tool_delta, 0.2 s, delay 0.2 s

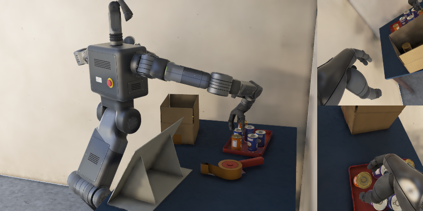R 380 697 1789, -3 96 -29, -44 25 86, 64, tips 15 7 125, 24 86 126, 7 86 126, -10 40 66, -21 39 59. L -56 478 2285, 17 98 -1, -98 17 7, 75, tips 15 -2 124, 24 -92 125, 6 -91 125, -10 -40 66, -21 -39 59. Base. Camera 1592, -1 30 95, 100 4 0

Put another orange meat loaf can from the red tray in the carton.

R497505516500500500501t500500500i500500500r500500500l500500500 L500500500500500500501t500500500i500500500m500500500r500500500l500500500 B500500500
